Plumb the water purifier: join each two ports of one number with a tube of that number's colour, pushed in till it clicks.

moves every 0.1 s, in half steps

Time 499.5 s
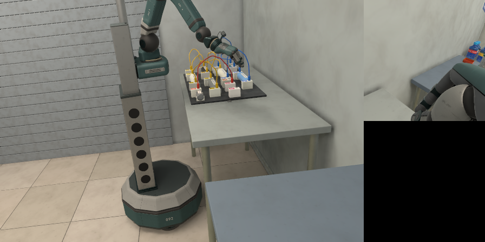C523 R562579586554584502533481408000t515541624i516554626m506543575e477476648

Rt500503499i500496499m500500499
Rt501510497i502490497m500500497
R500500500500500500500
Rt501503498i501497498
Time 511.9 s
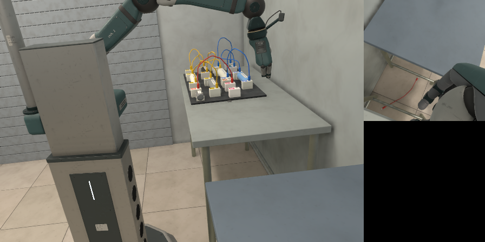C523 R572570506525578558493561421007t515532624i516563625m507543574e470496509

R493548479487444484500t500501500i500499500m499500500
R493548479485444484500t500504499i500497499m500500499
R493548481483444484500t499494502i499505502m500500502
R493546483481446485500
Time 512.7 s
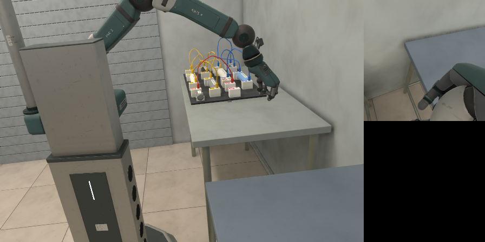C523 R568590498499590544565534432010t515529624i515565626m506543574e468495505

R492546487474448488500
R492546487472448488500
R492548485472450488500
R492552485470452489500
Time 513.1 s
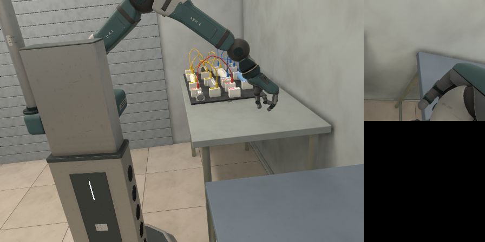C523 R566600494495597524588516454010t515529624i515565626m506543574e469496504

R490562487468452491500
R490578487468452491500
R492596485468456491500
R492612485472464492500
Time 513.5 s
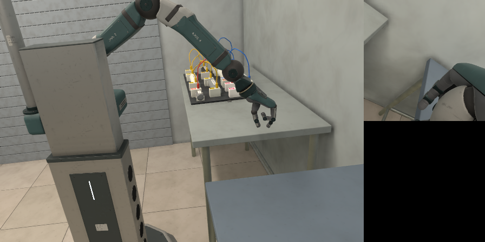C523 R565617490497600500599503483010t515529624i515565626m506543574e473501503

R496618486481476495500
R498620490489488498500
R501620492
R501620492
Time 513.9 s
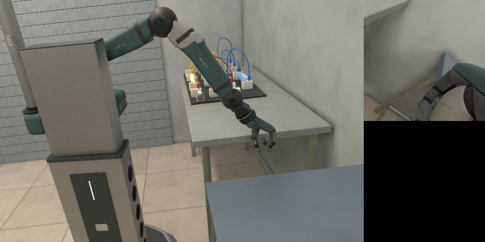C523 R564642488498600493600501491010t515529624i515565626m506543574e482517501

R500618490500502498500
R500618490
R501618492
R501618492
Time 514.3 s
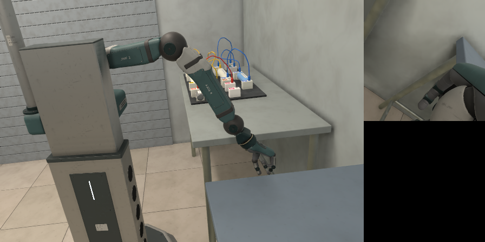C523 R565666486499600493600501490010t515529624i515565626m506543574e488537499

R501616492500502498500
R501608492
R501592492
R501556494
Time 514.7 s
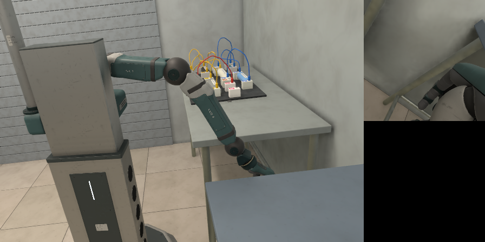C523 R565687484499600493599500489010t515529624i515565626m506543574e489559498

R500520498
R500500500
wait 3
R500500500
R500506500
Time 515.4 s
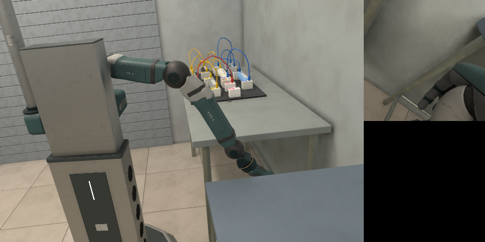C523 R565688484499600492599500489010t515529624i515565626m506543574e489562498

R500512500e500512500
R500520500e500520500
R500526500e500526500
R500532500e500532500
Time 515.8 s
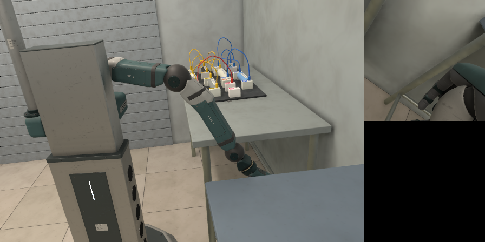C523 R565692484499600492599500489010t515529624i515565626m506543574e489566498

R500540500e500540500
R500546500e500546500
R500550500e500550500
R500556500e498556500
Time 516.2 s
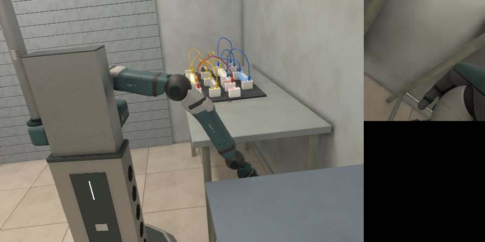C523 R565701484499600492599500489010t515529624i515565626m506543574e489575498

R500554500e500554500
R500548500e500548500
R500546500e500546500
R498546500e500546500
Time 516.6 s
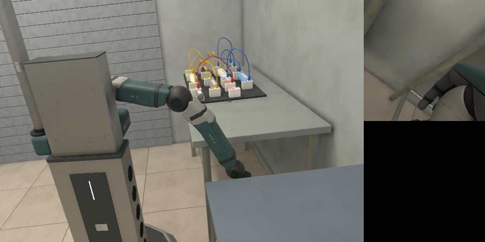C523 R565712484499600492599500489010t515529624i515565626m506543574e489586498

R500542500e500542500
R500542500e500542500
R500546500e500546500
R500548500e500548500
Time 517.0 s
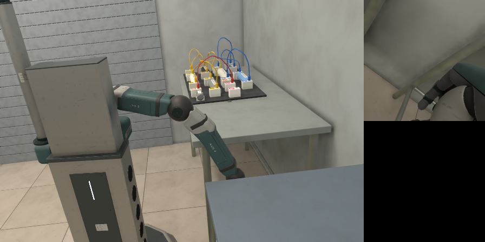C523 R565721484499600492599500489010t515529624i515565626m506543574e489595498

R500548500e500548500
R500548500e500548500
R500548500e500548500
R500546500e500546500
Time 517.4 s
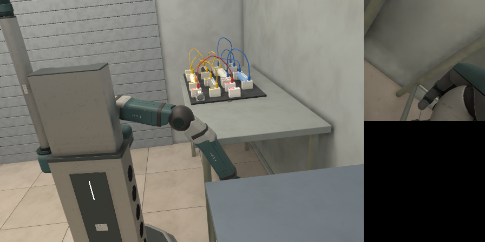C523 R565731484499600492599500489010t515529624i515565626m506543574e489605498

R500546500e500546500
R500548500e500548500
R498546500e500546500
R500538500e500538500
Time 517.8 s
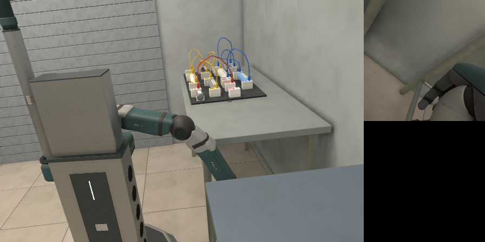C523 R565741484499600492599500489010t515529624i515565626m506543574e489615498

R500538500e500538500
R500540500e500540500
R500542500e500542500
R500542500e500544500
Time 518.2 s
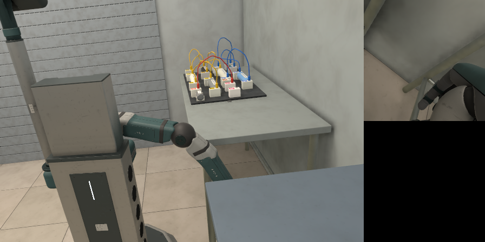C523 R565749484499600492599500489010t515529624i515565626m506543574e489623498

R500540500e500540500
R500538500e500538500
R500538500e500538500
R500540500e500538500
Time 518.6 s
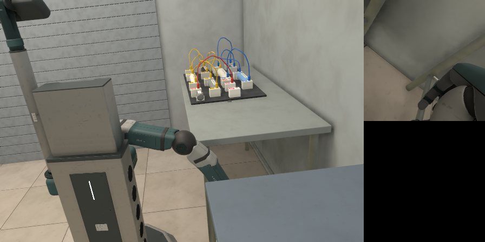C523 R565757484499600492599500489010t515529624i515565626m506543574e489631498

R500544500e500544500
R500546500e500546500
R500546500e500546500
R500546500e500546500
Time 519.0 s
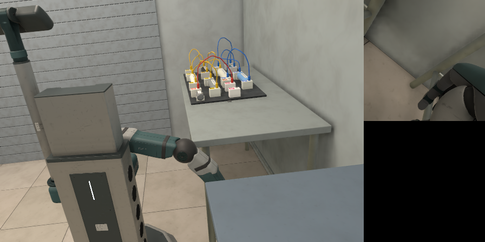C523 R565766484499600492599500489010t515529624i515565626m506543574e489640498

R498546500e500546500
R500542500e500542500
R500542500e500544500
R500538500e502540500
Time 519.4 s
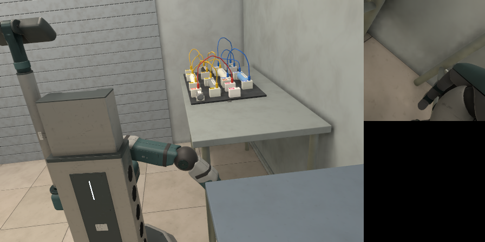C523 R565775484499600492599500489010t515529624i515565626m506543574e489649498

R500542500e500540500
R500542500e500542500
R500540500e500540500
R500532500e502532500
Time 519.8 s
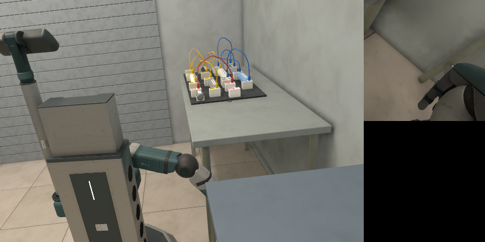C523 R565784484499600492599500489010t515529624i515565626m506543574e489657498

R500526500e502524500
R500518500
R500510500
hold
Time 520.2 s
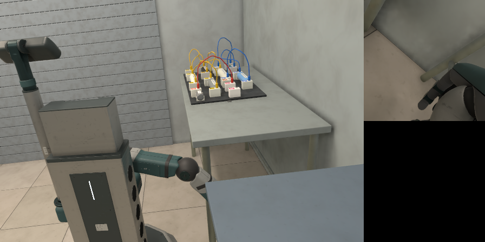C523 R565788484500600492599500489010t515529624i515565626m506543574e489661498

hold
hold
hold
R500508500e500508500
R500520500e500520498
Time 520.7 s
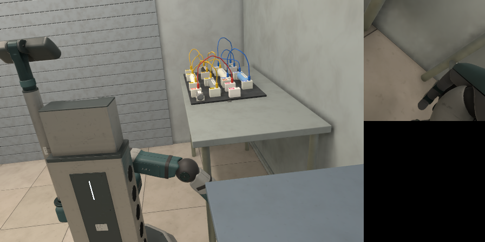C523 R565789485499600492599500489010t515529624i515565626m506543574e489662498

R500536500e500536500
R500546500e500548500
R500554500e498556500
R500546500e500548500
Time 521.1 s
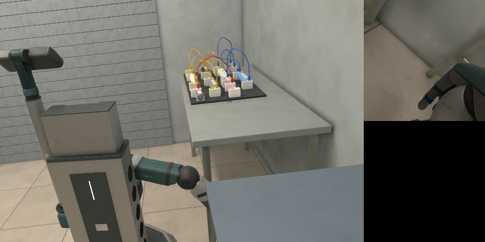C523 R565799485499600492599500489010t515529624i515565626m506543574e489671498

R500542500e500542500
R500542500e500544500
R500540500e500540500
R500540500e500540500
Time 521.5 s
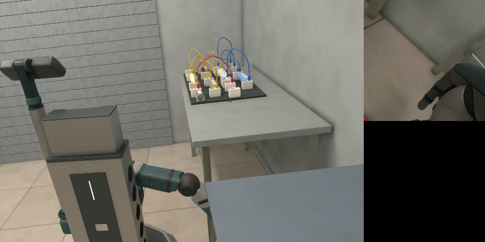C523 R565807485499600492599500489010t515529624i515565626m506543574e489680498

R500540500e500540500
R500542500e500542500
R500542500e500542500
R500544500e500544500
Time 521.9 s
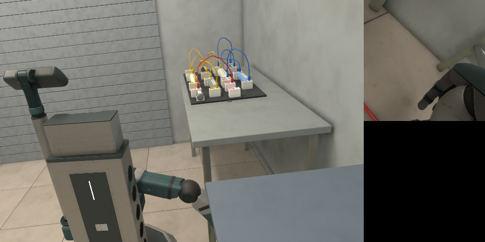C523 R565816485499600492599500489010t515529624i515565626m506543574e489688498

R500544500e500544500
R500542500e500542500
R500534500e502534500
R500522500e502522500
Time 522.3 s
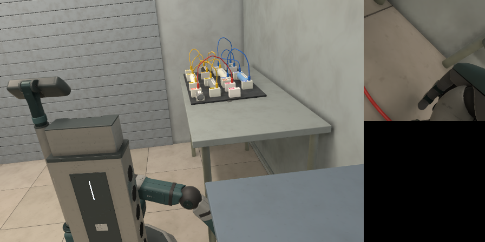C523 R565824485499600492599500489010t515529624i515565626m506543574e489697498

hold
hold
hold
hold
hold
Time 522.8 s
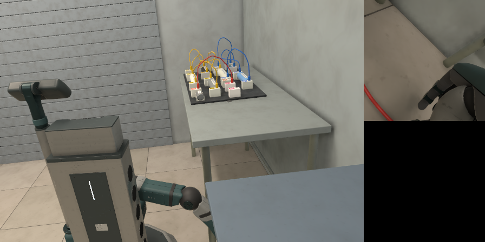C523 R565824485499600492599500489010t515529624i515565626m506543574e489698498

R501520496498498502500
R501540492
R500554490496496501500
R502552489496496501500
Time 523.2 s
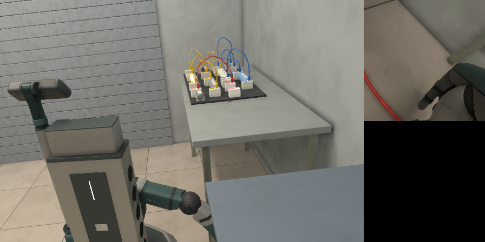C523 R565831483498600491600501491010t515529624i515565626m506543574e488705498

R501550492496496501500
R501544494
R499536496498498498500
R500528498
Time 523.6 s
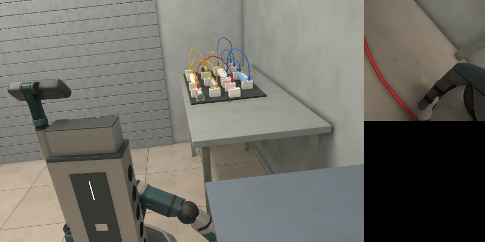C523 R565840482498599489600501493010t515529624i515565626m506543574e484717498

R500516500
hold
R496510501500500502500t500505500i500497500
hold
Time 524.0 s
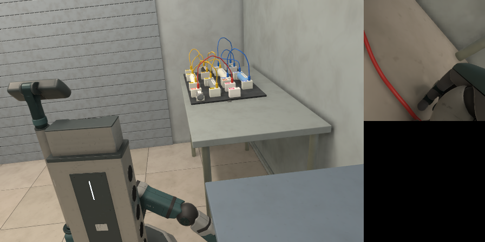C523 R566841482499599489600501493009t515529625i515562625m506543574e484719498

Rt500506500i500496500
Rt500508499i500495500
hold
Rt501508499i501493500
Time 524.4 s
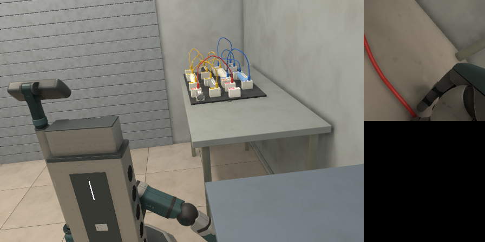C523 R566840482499599489600500493002t515535624i515560626m506543574e484719498

Rt501505500i501493500
Rt500504500i501492499
Rt500504500i501491498
Rt500505500i502490498
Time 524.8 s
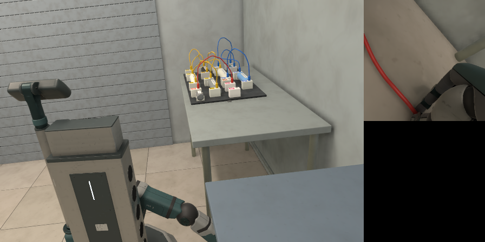C523 R566840482499599489600500493000t515539625i516558627m506543574e484719498

Rt500506500
Rt500507499i502490497
Rt500504498
Rt500509497i502486496m500500498
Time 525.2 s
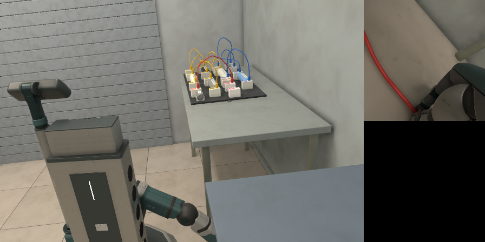C523 R566840481499599489600500493000t516540625i516557627m506543574e484719498

Rt501513495i503482494m500500497
Rt501515495i503481494m500500497
Rm500500497
Rm500500497
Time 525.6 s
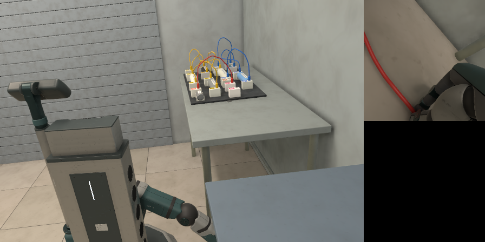C523 R566840481499599489600500493000t517540625i518556627m506544571e484719498

Rm500500497
Rm500500497
Rm500500497
Rm500500497
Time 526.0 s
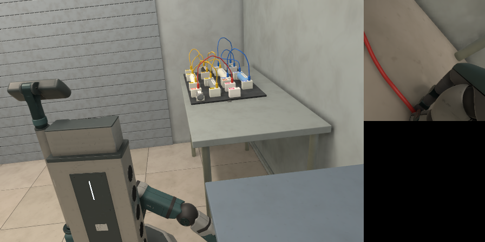C523 R566840481499599489600500493000t517540625i518556627m506544567e484719498

Rm500500497
hold
Rm500501498
hold
Rm500501499
R493504505
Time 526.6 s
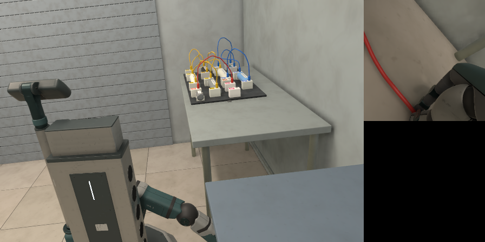C523 R566840481499599489600500493000t517540625i518556627m506545563e484719498

R493490505
R495472505
R501450506
R502442510500498500500
